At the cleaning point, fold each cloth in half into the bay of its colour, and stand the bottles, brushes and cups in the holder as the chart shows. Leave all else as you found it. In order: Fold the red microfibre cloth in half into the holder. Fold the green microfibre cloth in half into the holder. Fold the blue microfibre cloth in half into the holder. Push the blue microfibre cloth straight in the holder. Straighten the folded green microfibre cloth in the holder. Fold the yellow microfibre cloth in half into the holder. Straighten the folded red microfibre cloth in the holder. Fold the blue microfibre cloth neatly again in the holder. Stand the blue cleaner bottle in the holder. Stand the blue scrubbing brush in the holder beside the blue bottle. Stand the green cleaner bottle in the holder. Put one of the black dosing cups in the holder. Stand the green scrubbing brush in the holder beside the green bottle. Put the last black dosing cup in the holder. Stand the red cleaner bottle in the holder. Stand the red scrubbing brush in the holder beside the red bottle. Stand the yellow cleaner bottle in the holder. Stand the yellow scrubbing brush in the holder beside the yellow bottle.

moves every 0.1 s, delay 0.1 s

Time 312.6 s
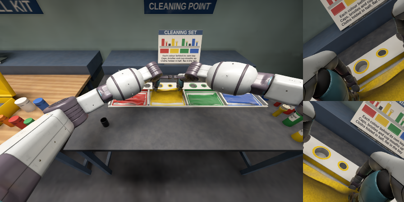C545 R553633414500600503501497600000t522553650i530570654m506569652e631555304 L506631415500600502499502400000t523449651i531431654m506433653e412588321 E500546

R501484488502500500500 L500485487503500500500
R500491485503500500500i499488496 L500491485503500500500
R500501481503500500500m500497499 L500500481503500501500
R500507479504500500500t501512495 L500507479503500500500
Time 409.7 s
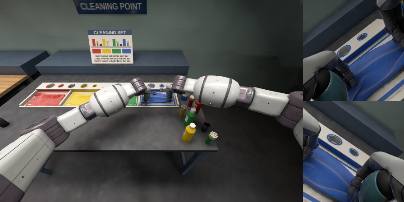C545 R532645400500600502500498600000t520556650i530567653m506564652e625568305 L489650402500600501485501401038t521471653i530413654m505412655e393600305 E500546

L500504500
L500504500
L500504500m501500500
hold
hold
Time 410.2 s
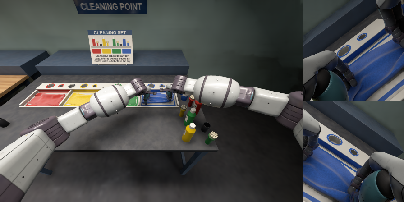C545 R532645400500600502500498600000t520556650i530567653m506564652e625568305 L489650403500600502485502401038t521471653i530413654m506413654e393601306 E500546

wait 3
L500505500t500499500i500501500m500501500
Lt500498500m499500500
Lt501494500i500503500m500501500
L500506500t501490498i500506499m500503499
Lt501489498
L499505500t501487497i500507498m500504499
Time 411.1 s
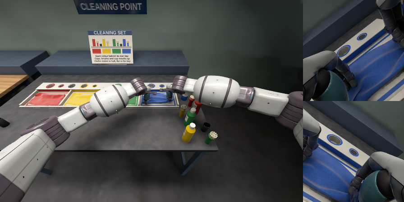C545 R532645400500600502500498600000t520556650i530567653m506564652e625568305 L489650403500600501485501401034t521469653i530416654m506414654e393601306 E500546

Lt501491498i500506499m500503500
Lt501494499m500503500
L500504499t500496499i500504499m500503500
Lt500496499i500504499m500503500
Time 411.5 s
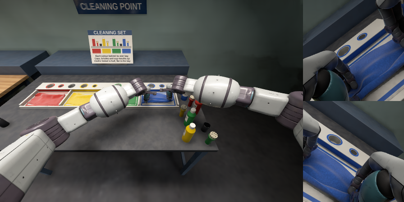C545 R532645400500600502500498600000t520556650i530567653m506564652e625568305 L489651403500600502485502401016t522457650i530422653m506419653e393601305 E500546

Li500504499
L499505499t500497500m500502500
Li500503500
Lt500497500m500502501
Li500503500
